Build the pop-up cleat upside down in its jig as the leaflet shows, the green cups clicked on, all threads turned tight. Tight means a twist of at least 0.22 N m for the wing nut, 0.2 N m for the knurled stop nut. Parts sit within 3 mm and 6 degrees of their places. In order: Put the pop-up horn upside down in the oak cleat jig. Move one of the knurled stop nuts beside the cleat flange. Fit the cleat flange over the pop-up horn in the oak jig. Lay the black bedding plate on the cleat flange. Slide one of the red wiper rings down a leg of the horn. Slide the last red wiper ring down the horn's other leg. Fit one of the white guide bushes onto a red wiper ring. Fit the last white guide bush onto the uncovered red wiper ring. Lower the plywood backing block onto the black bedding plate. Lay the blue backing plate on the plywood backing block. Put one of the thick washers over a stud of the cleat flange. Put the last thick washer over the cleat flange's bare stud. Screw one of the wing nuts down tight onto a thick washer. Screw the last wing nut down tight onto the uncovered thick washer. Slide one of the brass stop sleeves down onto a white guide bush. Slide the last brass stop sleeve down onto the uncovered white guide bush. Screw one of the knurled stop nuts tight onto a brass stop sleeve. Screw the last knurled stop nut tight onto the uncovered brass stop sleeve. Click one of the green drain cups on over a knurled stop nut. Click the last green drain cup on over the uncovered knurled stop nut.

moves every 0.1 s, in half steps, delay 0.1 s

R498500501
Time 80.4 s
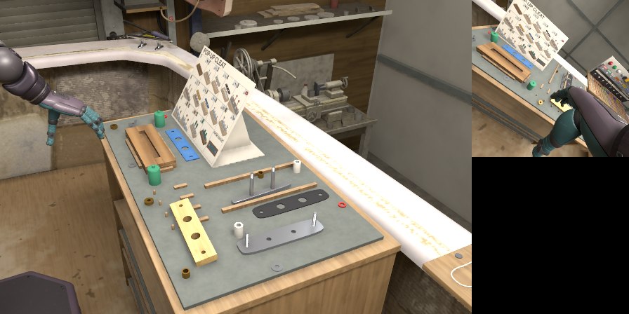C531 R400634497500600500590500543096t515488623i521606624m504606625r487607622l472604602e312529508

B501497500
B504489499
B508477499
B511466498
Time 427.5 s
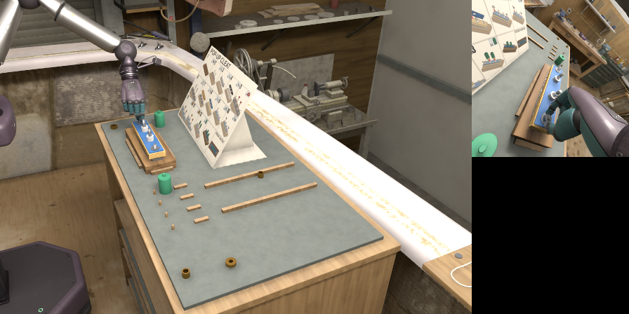C531 R418674603500600501529500404003t508534623i517560625m507545563r490543556l478541551e332574629

R496498498498504501500
hold
hold
R496498498500510500500
R496498498500516500500
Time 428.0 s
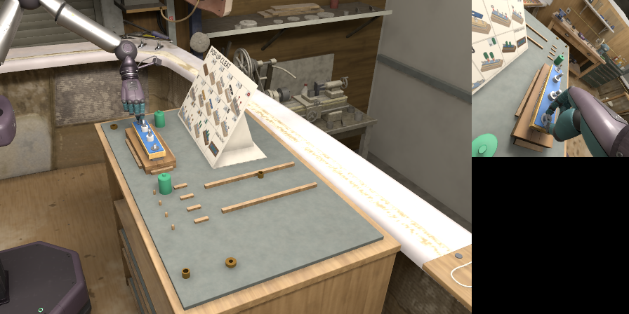C531 R418674603500600500528500404003t509534623i517560625m507545563r490543556l478541551e333575629

R496498498500522500500
R496498498501524502500
R496498498501520502500
hold
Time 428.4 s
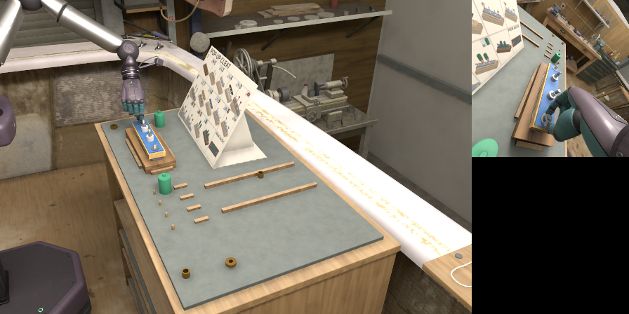C531 R418674603500600500522500402003t508534623i517559625m507545563r490543556l478541551e334576630

hold
hold
hold
R497498500500510500500
R497498500500516500500
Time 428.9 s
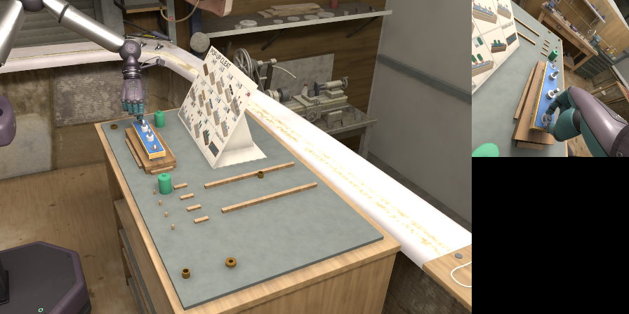C531 R418674603500600500516500401003t509534623i517559625m507545563r490543556l478541551e334577630

R497498500500522500500
R496498498501524502500
hold
hold
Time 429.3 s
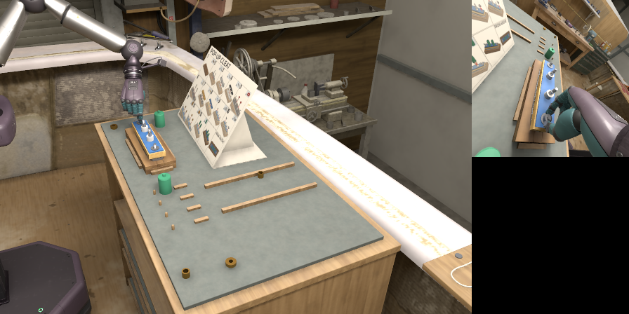C531 R418674603500600500508500400003t509534623i517559625m507545563r490543556l478541551e336578631

hold
hold
R497498500500510500500
R497498500500518500500
R497498500500522500500t516518494
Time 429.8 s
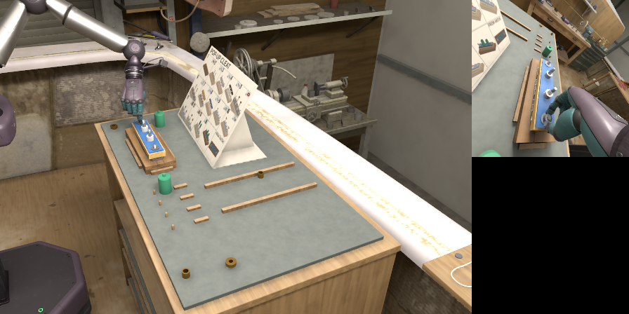C531 R418674603500600500504500400003t509534623i517559625m507545563r490543556l478541551e337579631

R496498498500524500500
R496498498501518502500
hold
hold
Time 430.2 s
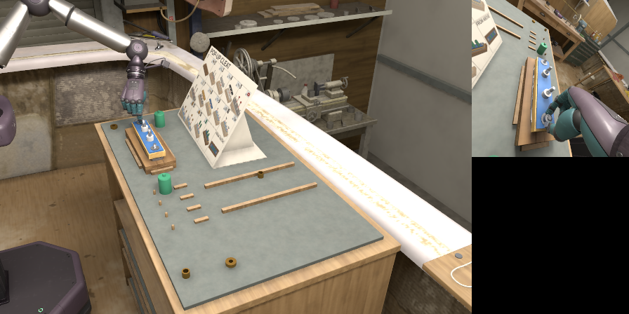C531 R418674603501600500494500400003t507534623i518559625m507545563r490543556l478541551e338581631

hold
hold
R496498498500486500500t509509498i500492498
R496496498500466500500t501500500i500499500
R496496498500444500500t500498500i500502500
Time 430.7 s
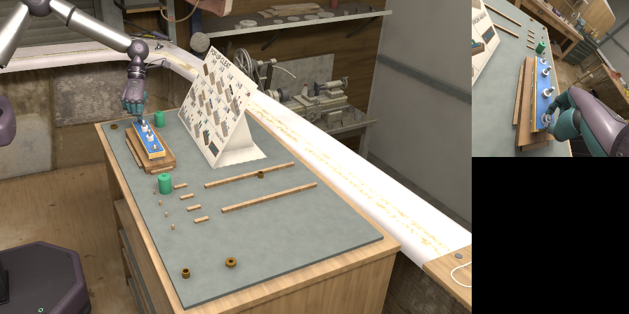C531 R418674603500600500494500400003t507534623i518559625m507545563r490543556l478541551e338581631

R497496500501434502500t500496500i500504500
R497492500500434500500t502492500i499509500m500499503r500499502l500499501
R500486500500442500500t505493501i498510500m500499507r500497503l501497503
R498466501500460500500t506495501i498505500m500498507r500498506l501498505
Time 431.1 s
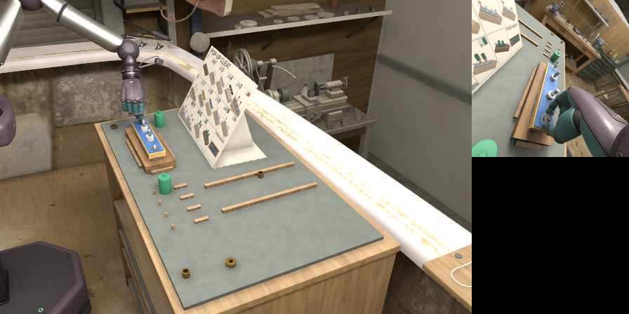C531 R418674603500600500525500403010t508529623i518564626m507545564r490542557l478541551e333575629

R494448509m500500506r500499504l500499503
R475448543500498500500t503500500m499500504l500500502
R452464583500512500500r500500502l500500502
R434486616500520500500m500500502
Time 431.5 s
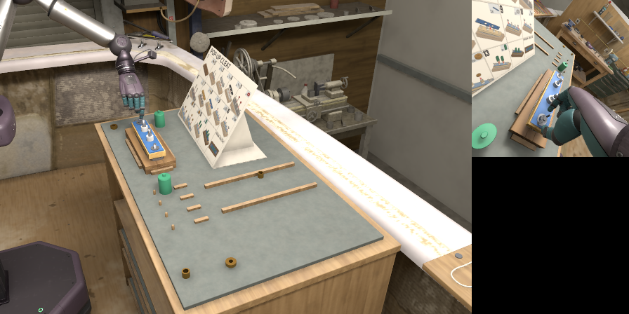C531 R417668604500600500541500409017t514524624i516569626m506543572r490540562l478539556e327570626

R430504627500522500500r500500502l501500502
R441536601500518500500r500500502l501500502e483522545
R460564567500512500500r500500502
R479582533r500500502
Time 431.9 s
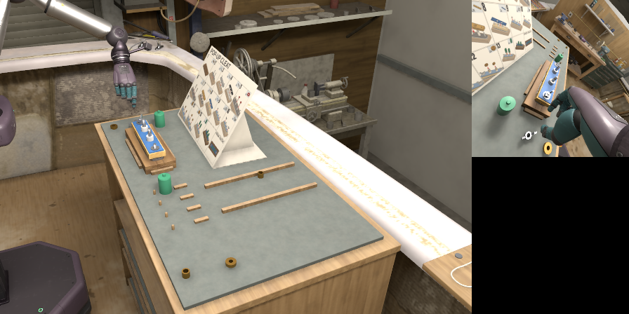C531 R408667623500600500531500405017t515524624i516569626m507543574r490540564l479539558e321571633

R491578512
R495556504501502502500
hold
hold
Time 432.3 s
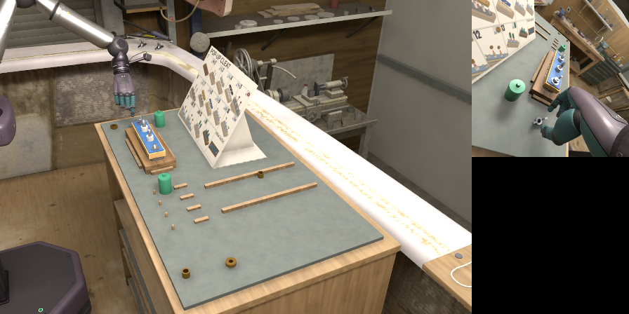C531 R405678627500600500528500404017t515524624i516569626m507543574r490540566l479539559e324576638

hold
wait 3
R501498494
hold
hold
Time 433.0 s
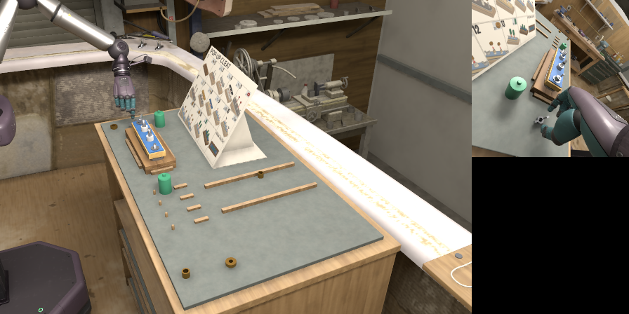C531 R405681628499600500528500404017t515524624i516569626m507543574r490540566l479539559e324577639

hold
hold
R498514494499500498500i499499500
R497530492t501505499i500494499r500500499
R496544491t501500500i500499500r499500500
